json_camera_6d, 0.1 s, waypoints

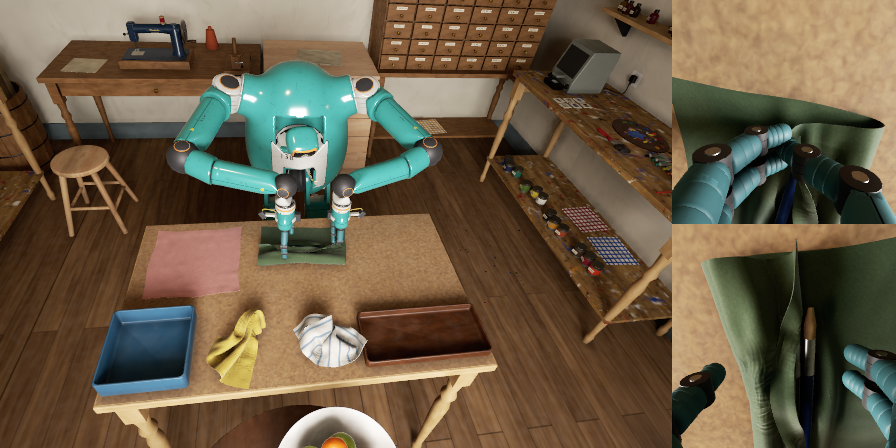R -163 60 1294, -7 72 69, 1 -69 72, 94, tips 0 -56 146, 12 55 147, -12 55 147. L 4 55 1343, -8 72 68, 14 69 -71, 0, tips 0 3 144, 12 -2 146, -12 -3 146. Base. Camera 1000, 7 -72 -69
{"right": {"position": [-0.163, 0.060, 1.294], "rotation": [-0.998, -0.058, -0.038, 0.013, -0.691, 0.722], "gripper": 0.094, "thumb": [0.000, -0.056, 0.146], "index": [0.012, 0.055, 0.147], "middle": [-0.012, 0.055, 0.147]}, "left": {"position": [0.004, 0.055, 1.343], "rotation": [0.987, -0.034, 0.157, 0.137, 0.689, -0.712], "gripper": 0.000, "thumb": [0.000, 0.003, 0.144], "index": [0.012, -0.002, 0.146], "middle": [-0.012, -0.003, 0.146]}, "base": [0.000, 0.000, 0.000]}

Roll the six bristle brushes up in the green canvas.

{"right": {"position": [-0.163, 0.068, 1.296], "rotation": [-0.998, -0.046, -0.049, -0.004, -0.692, 0.722], "gripper": 0.095, "thumb": [0.000, -0.056, 0.146], "index": [0.012, 0.056, 0.147], "middle": [-0.012, 0.056, 0.147]}, "left": {"position": [0.004, 0.055, 1.343], "rotation": [0.988, -0.031, 0.153, 0.132, 0.690, -0.712], "gripper": 0.000, "thumb": [0.000, -0.004, 0.140], "index": [0.012, 0.004, 0.143], "middle": [-0.012, 0.003, 0.143]}, "base": [-0.001, 0.000, 0.000]}
